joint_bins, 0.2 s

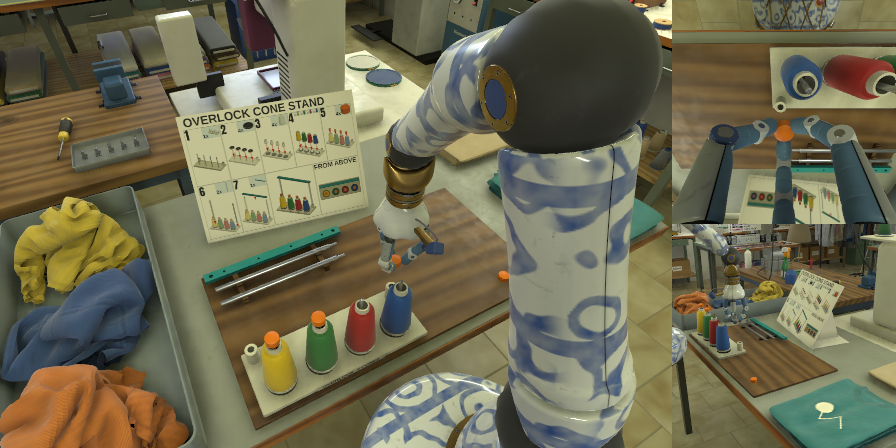R joints -21 15 -34 124 12 44 -81, 416 -65 159, 1 -1 -100, 51 86 0, 18, tips 0 -17 145, 15 8 145, -15 8 146. Torso joints 541. Base. Camera 28 261 732, 63 -33 -70, -47 -88 -1

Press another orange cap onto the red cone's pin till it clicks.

103 104 130 140 108 134 168 6 128 128 128 128 128 128 128 128 128 128 128 128 128
